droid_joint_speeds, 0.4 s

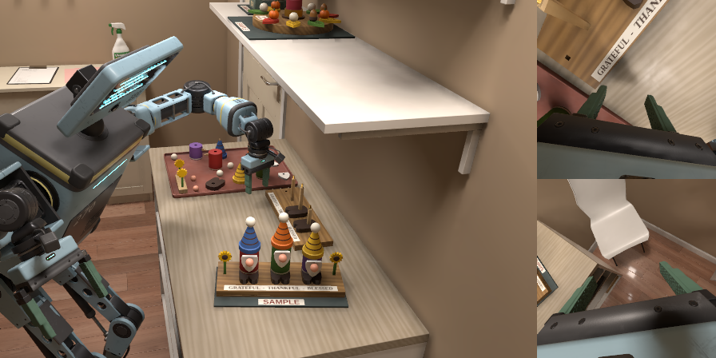R joints 152 101 -83 134 -93 98 -136, 367 -471 267, 55 -14 -82, -25 -97 0, 110. L joints 133 73 -107 108 -88 85 3, 465 413 67, 1 1 -100, -52 -85 -1, 67. Torso joints 372. Base. Camera 840 -1062 920, -20 86 -48, 97 25 5

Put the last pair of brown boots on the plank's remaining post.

[0.00, 0.00, 0.00, 0.00, 0.00, 0.00, 0.00, 0.00, -0.05, 0.82, 0.13, 0.59, -0.14, 0.17, -2.05, 0.39, 0.000, 0.000, 0.000, 0.000]
